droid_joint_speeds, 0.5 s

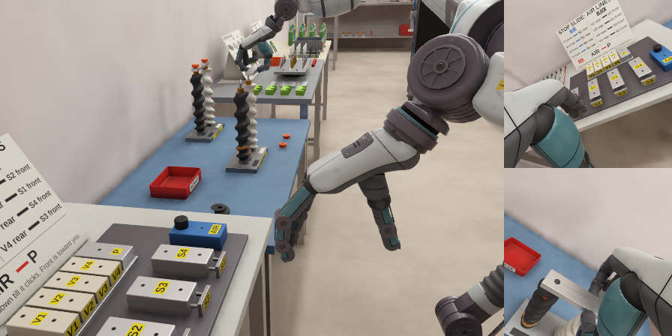R joints 28 110 -13 90 103 -41 12, 658 -738 350, 0 0 -100, 98 -21 0, 11, tips 25 35 133, 27 78 135, 9 56 79. L joints 81 87 -43 139 66 -74 54, 543 345 329, 0 0 -100, -100 0 0, 119, tips 22 14 152, 30 -130 154, 6 -130 154. Torso joints 422. Base. Camera 649 850 664, 2 -92 -40, -100 0 -4

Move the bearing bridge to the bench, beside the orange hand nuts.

[0.46, 0.08, -0.76, 0.22, 0.05, 0.33, -0.08, 1.00, 0.000, 0.000, 0.000, 0.000, 0.000, 0.000, 0.000, 0.000, 0.000, 0.00, 0.00, 0.00, 0.00, 0.00, -0.01, 0.00, 0.00, 0.000, 0.000, 0.000, 0.000, 0.000, 0.000, 0.000, 0.000, 0.000, -0.001, 0.000, 0.000, 0.000]
